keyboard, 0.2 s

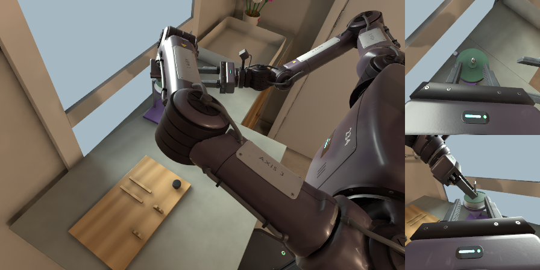R 49 542 697, -99 11 4, 4 -3 100, 54. L -51 560 696, -7 81 58, 99 1 10, 46. Base. Camera 757, 9 77 63, 99 -12 0

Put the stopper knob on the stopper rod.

R> a3 f6 s21 i4 q5 l4 L> a2 r10 s28 i2
